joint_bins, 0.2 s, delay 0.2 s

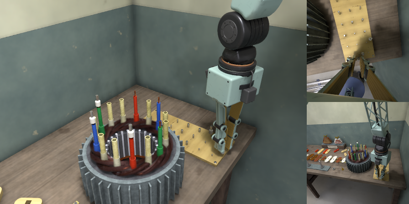R joints 23 46 114 0 20 -3, 674 -272 51, 0 0 -100, -34 -94 0, 18. Torso joints 166. Camera 467 335 565, 52 -67 -52, -79 -61 -1

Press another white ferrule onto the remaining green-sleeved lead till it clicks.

128 128 128 128 128 128 0 128
